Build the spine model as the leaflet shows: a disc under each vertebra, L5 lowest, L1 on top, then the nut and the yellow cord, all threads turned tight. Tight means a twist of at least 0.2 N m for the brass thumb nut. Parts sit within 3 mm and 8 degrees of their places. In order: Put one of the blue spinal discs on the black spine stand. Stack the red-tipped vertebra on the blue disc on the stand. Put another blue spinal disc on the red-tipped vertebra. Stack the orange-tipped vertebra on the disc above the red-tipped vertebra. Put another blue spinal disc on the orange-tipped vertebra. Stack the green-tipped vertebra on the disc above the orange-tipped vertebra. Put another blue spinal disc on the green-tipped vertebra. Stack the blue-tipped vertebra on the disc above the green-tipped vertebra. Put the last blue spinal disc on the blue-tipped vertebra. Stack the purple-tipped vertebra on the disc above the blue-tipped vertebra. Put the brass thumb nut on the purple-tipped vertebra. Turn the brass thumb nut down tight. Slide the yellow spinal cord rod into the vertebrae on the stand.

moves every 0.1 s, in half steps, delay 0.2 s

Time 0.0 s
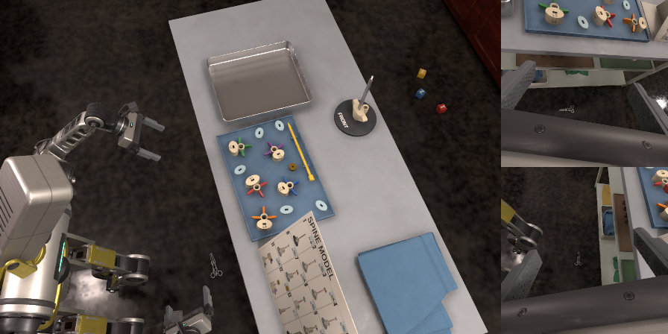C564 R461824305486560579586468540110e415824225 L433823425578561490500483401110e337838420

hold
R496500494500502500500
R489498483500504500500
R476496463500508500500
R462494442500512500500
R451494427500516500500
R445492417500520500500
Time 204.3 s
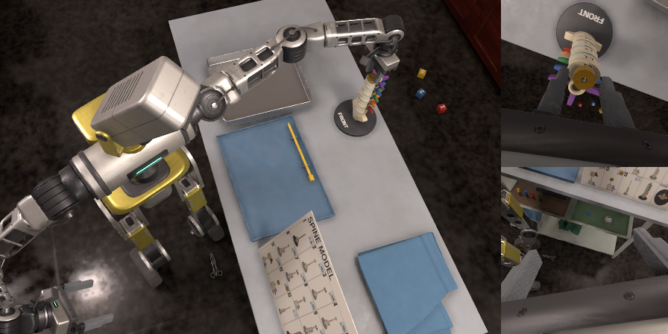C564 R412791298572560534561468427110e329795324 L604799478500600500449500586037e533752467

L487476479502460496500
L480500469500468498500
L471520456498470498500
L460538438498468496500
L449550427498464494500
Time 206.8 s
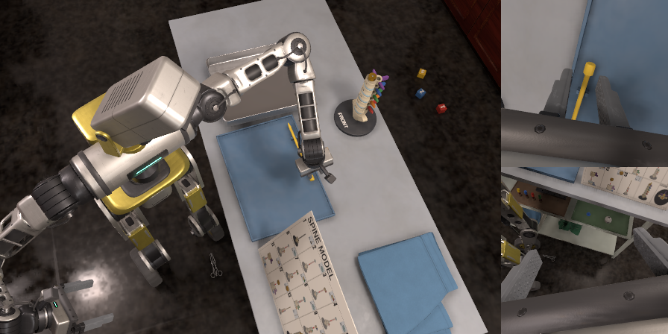C564 R412791298572560534561468427110e329795324 L559847410518598507408519466029e533756466

L496508502500502500500
L492518506500504500500
L495536508500504500500
L497548508498504498500
L500548506
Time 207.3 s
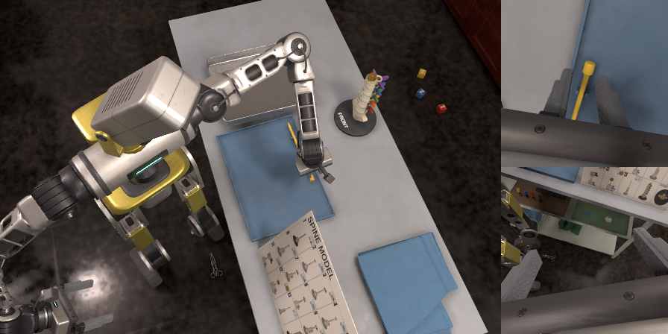C564 R412791298572560534561468427110e329795324 L558851411518598507407519468029e534757466

L502540502500502500500
L502532500
L502528500
L502522502
L502518500
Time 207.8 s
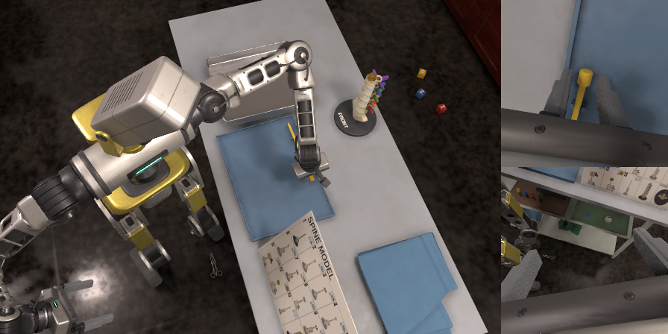C564 R412791298572560534561468427110e329795324 L559862412518598506407519469029e535763463

L500510500
hold
hold
L500500500500500500471
hold
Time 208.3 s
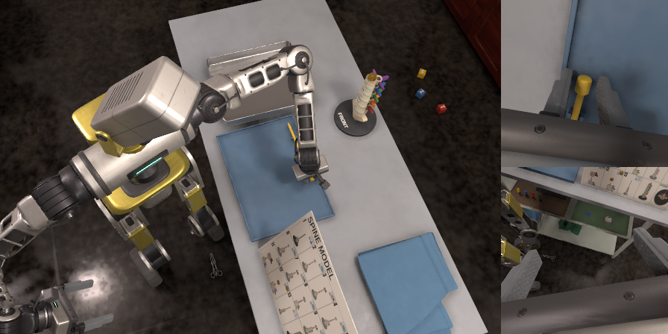C564 R412791298572560534561468427110e329795324 L559864412518598506407519469029e535764463

hold
hold
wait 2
L500486500
L500470500
L502446502
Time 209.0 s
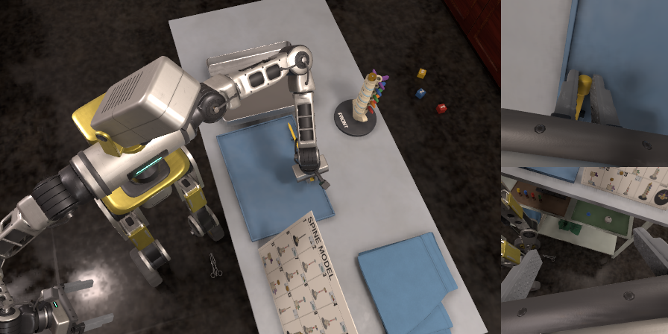C564 R412791298572560534561468427110e329795324 L559863412518598506407519469015e535763463

L502428502498500498500
L506418508494498496500
L511414515490494495500
L518408525484492493500e451424543
L524402531477492489500
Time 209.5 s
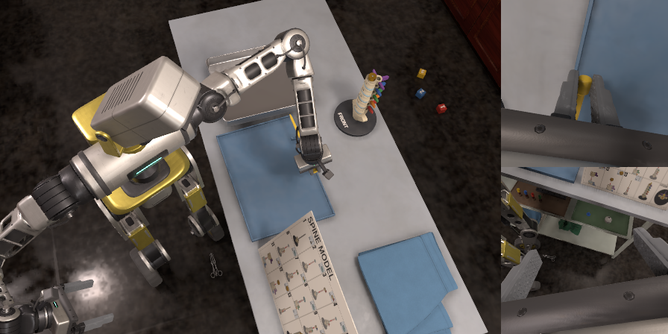C564 R412791298572560534561468427110e329795324 L561841415522598501409521465015e530749470

L526400534475490488500
L526400536475490488500
L528400536475490486500
L528400534475490486500
L526400534477492487500e416482533
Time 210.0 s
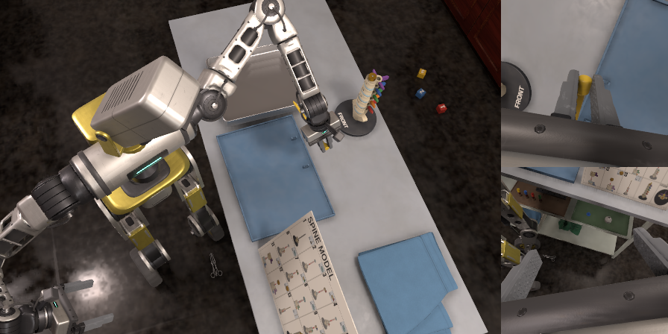C564 R412791298572560534561468427110e329795324 L568814424535592481415522452015e509729481

L526400536477492487500e420502533
L526400538475490486500e426514531
L528398538475490486500e438524528
L528398536475490488500
L528398536475490488500
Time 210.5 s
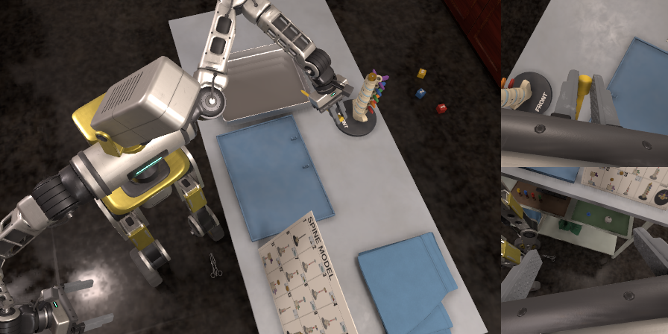C564 R412791298572560534561468427110e329795324 L574789433547582466422521441015e488729489

L526398536475490488500
L526398538475490486500
L529398540475490486500e491530511
L533398542475490484500e505546512
L537402546473488482500e515546509
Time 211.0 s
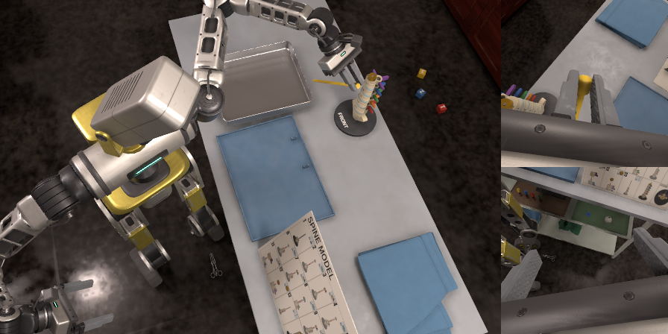C564 R412791298572560534561468427110e329795324 L582758445561563453431514429015e481737493

L539408550471488482500
L541420554473488480500
L548434555472486476500
L552452559474486474500
L554470563476486473500
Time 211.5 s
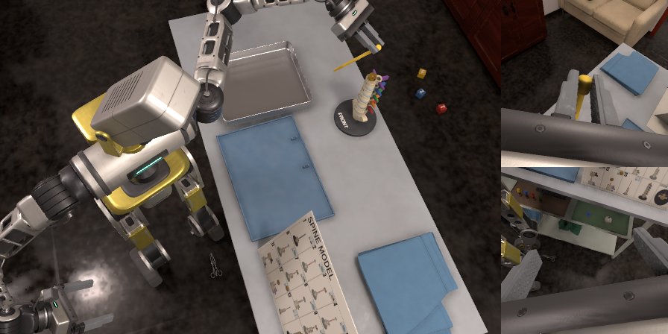C564 R412791298572560534561468427110e329795324 L593737458575539447441507420015e486746494

L556488565476484473500
L556502563476484473500
L552512557480488475500
L543518547485490481500
L526528530489492487500
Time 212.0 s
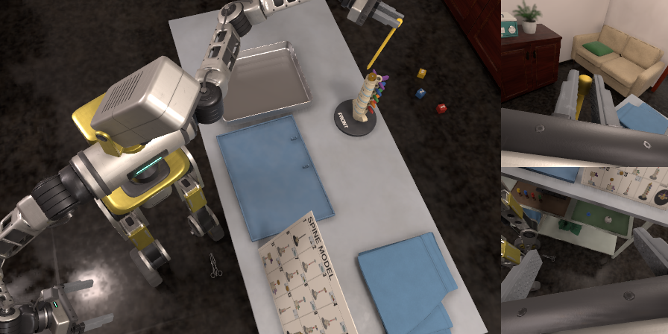C564 R412791298572560534561468427110e329795324 L608735476588506453453501412015e494760493

L513536517
L504536508498498498500
L500530502
L500516500
L500504498
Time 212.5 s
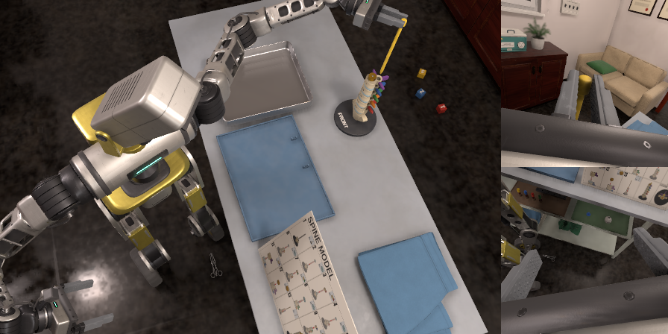C564 R412791298572560534561468427110e329795324 L611743479590500456456500410015e496769492

hold
hold
L500506502
L500514500
L500522500
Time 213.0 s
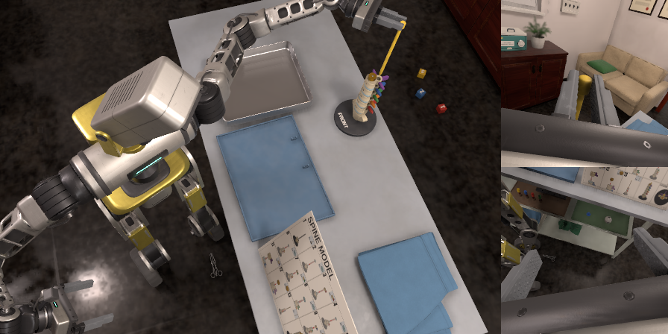C564 R412791298572560534561468427110e329795324 L611744479590500456456500410015e496769492

L500526500
L500530500
L500534500
L500550500
L500564500
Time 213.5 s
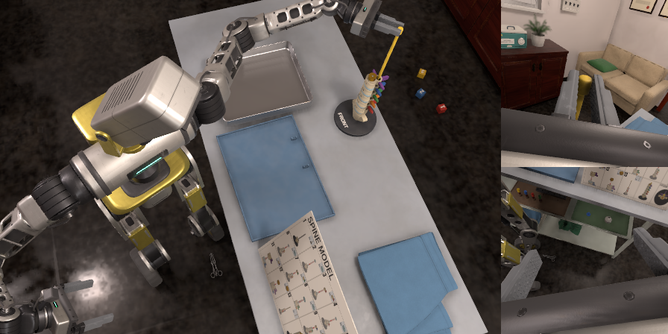C564 R412791298572560534561468427110e329795324 L611753479590500456456500410015e495774491

L500572500
L500576500
L500578500
L500578500
L500578500e502550476
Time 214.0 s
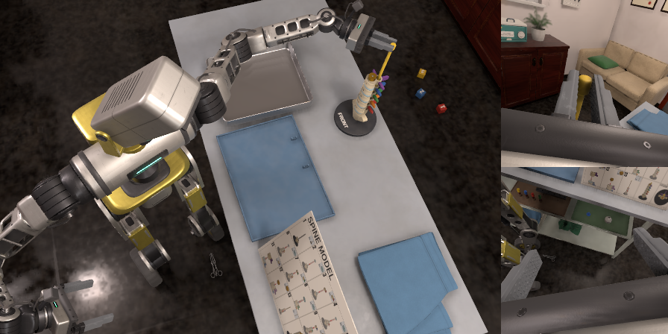C564 R412791298572560534561468427110e329795324 L611773479590500456456500410015e493785488

L500576500e504548474
L500574500e502540476
L500570500e503534478
L500556500e503526484
L500538500e503516488
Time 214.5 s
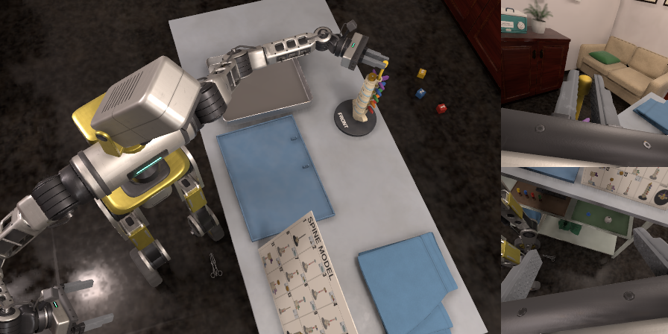C564 R412791298572560534561468427110e329795324 L611791479590500456456500410015e494797481

L500524502e503510492
L500518500e502506494
hold
hold
hold
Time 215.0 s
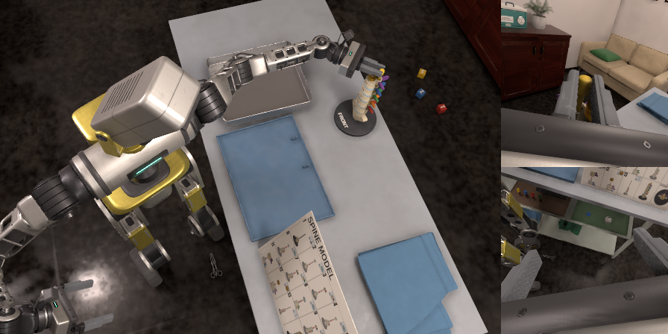C564 R412791298572560534561468427110e329795324 L611798479590500456456500410015e494800479

L500500500500500498512
hold
L500500500500500500500
hold
L494498502
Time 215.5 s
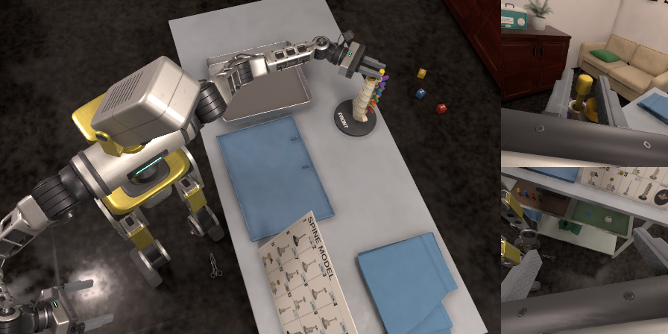C564 R412791298572560534561468427110e329795324 L611798479590499456456500410027e494800479

L483500509
L465500518
L446498527
L442494530500500500540e445492519
L449490523500500500540e446458537
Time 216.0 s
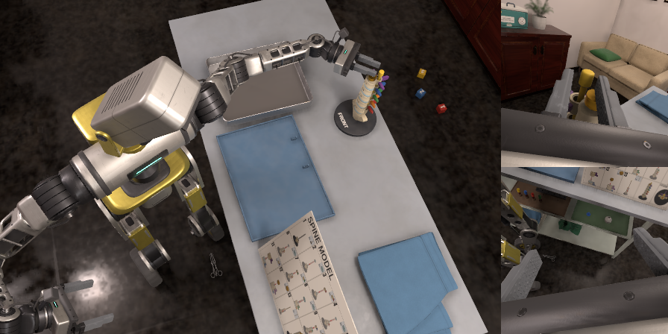C564 R412791298572560534561468427110e329795324 L604798483590500456456500410027e488800481

L459488519500502500532e451422551
L461488518e457404551
L459482523e465396544
L453474525e470382536
L451468525e478376525
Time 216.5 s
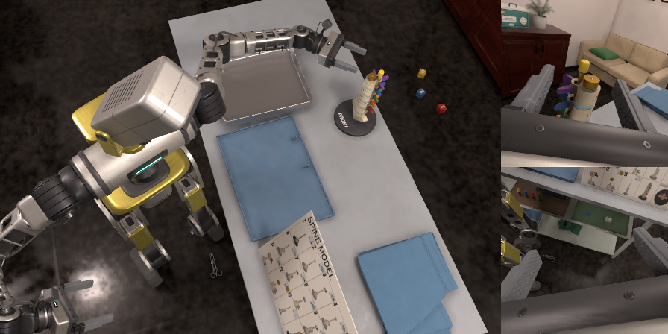C564 R412791298572560534561468427110e329795324 L591794489589500455455500411070e475780492

L459470523e487398513
L471478518500498498500e496428506
L485488509e500462502
hold
hold
